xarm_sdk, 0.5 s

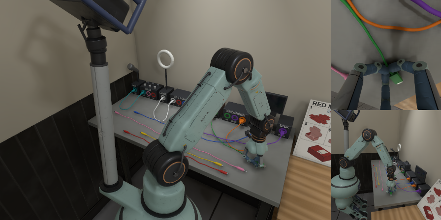R 380 -234 -4, -2 -3 -100, 21 -98 3, 1, tips 0 0 130, 11 8 130, -9 5 129. Base. Camera -437 -279 786, 70 46 -54, 52 -85 -4
arm.set_servo_cartesian([380.3, -233.6, -3.6, 178.3, 1.3, 12.1])
arm.set_gripper_position(4)
arm.move_thumb(0.0, 0.4, 129.5)
arm.move_index(11.3, 8.2, 129.6)
arm.move_middle(-9.5, 4.7, 129.2)
base.move(0.0, 0.0, 0.0)

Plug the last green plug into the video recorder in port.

arm.set_servo_cartesian([380.1, -234.4, 13.3, 178.4, 1.4, 12.1])
arm.set_gripper_position(0)
arm.move_thumb(0.0, 10.6, 123.0)
arm.move_index(-2.9, -1.8, 120.1)
arm.move_middle(3.6, -1.4, 120.7)
